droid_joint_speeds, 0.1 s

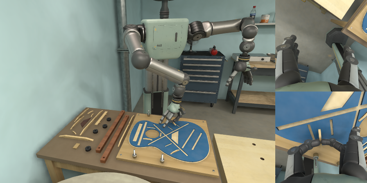R joints 75 5 -117 95 -70 -20 -104, 386 -25 44, 4 -12 -99, 27 -95 13, 0, tips 0 -11 129, 23 87 141, 0 7 131, -23 84 143. L joints 133 81 -137 127 -84 3 -137, 371 415 275, -1 1 -100, 0 -100 -1, 126, tips 0 76 145, 23 -74 147, 0 -74 147, -23 -74 147. Torso joints 930. Base. Camera 1226 -391 670, -90 15 -41, 17 98 -3

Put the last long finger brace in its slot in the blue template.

[-0.01, -0.20, 0.01, -0.16, 0.07, 0.04, -0.30, 1.00, 0.000, 0.000, 0.000, 0.000, 0.000, 0.000, 0.000, 0.000, 0.000, 0.000, 0.000, 0.000, 0.00, -0.01, 0.00, 0.01, 0.00, 0.00, 0.01, 0.00, 0.000, 0.000, 0.000, 0.000, 0.000, 0.000, 0.000, 0.000, 0.000, 0.000, 0.000, 0.000, 0.000, 0.000, 0.000, 0.00]
